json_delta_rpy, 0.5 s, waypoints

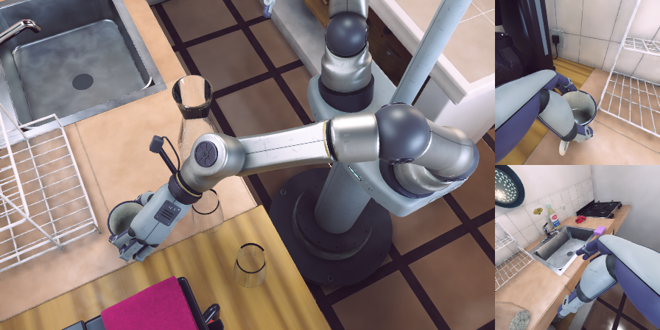R 312 -245 232, 67 27 -69, 31 -95 -7, 106, tips 16 -12 136, 28 115 137, 6 116 138, -18 116 134. L 724 42 70, 42 -45 -79, -74 -68 -1, 67, tips 18 -8 137, 26 -90 138, 6 -93 138, -15 -90 134. Camera 681 416 893, -24 -41 -88, -88 47 2

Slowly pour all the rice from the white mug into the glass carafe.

{"right": {"position": {"x": 0.0, "y": -0.1, "z": 0.0}}, "left": {"position": {"x": 1.4, "y": 0.0, "z": -15.0}, "rotation": {"roll": -0.1, "pitch": 0.0, "yaw": 0.0}, "grip": 0.50, "thumb": {"thumb_x": 1.0, "thumb_y": -7.5, "thumb_z": -0.5}, "index": {"index_x": -0.5, "index_y": 3.5, "index_z": -0.5}, "middle": {"middle_x": 0.0, "middle_y": 3.0, "middle_z": -0.5}, "ring": {"ring_x": 0.0, "ring_y": 1.5, "ring_z": 0.0}}}
